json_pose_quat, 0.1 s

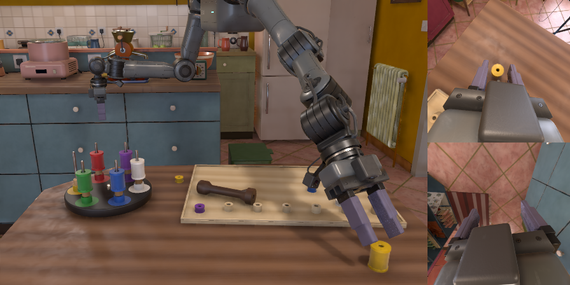R 497 -261 838, 0 0 -100, 0 -100 0, 94. L 87 998 920, -10 71 -70, 99 14 0, 44. Base. Camera 484 1438 1247, -26 -91 -31, -96 28 -1
{"right": {"position": [0.497, -0.261, 0.838], "rotation": [0.000, -1.000, 0.000, 0.000], "gripper": 0.094}, "left": {"position": [0.087, 0.998, 0.920], "rotation": [0.295, -0.603, -0.696, -0.254], "gripper": 0.044}, "base": [0.000, 0.000, 0.000]}

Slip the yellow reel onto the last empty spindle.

{"left": {"position": [0.087, 0.998, 0.906]}}
